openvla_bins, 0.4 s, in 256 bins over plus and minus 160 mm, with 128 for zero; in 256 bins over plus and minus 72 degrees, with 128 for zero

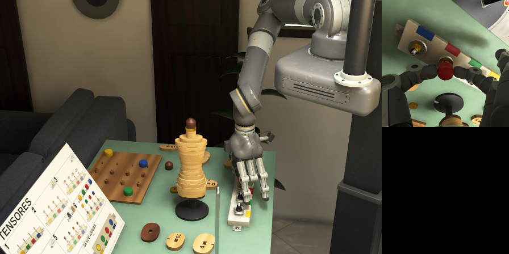R 164 170 1701, 1 89 45, 33 42 -84, 25, tips 0 -25 158, 30 98 175, 0 23 160, -30 97 175. Base. Camera 981, -1 -89 -45

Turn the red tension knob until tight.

129 128 128 127 75 101 50 128 126 129 128 129 128 128 131 129 128 128 128 128 128 128
